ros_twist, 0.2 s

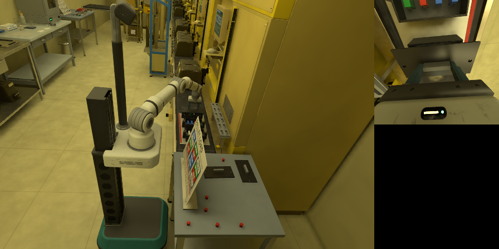R 422 687 84, -1 20 -98, -100 -3 1, 69. Base. Camera 209 -997 1048, 9 82 -56, 99 -3 10

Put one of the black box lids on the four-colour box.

twist: {linear: {x: 0.003, y: 0.006, z: -0.024}, angular: {x: 0.08, y: -0.02, z: -0.04}}
gripper: {position: 0.058}
cmd_vel: {linear: {x: 0.000, y: 0.000}, angular: {z: 0.00}}
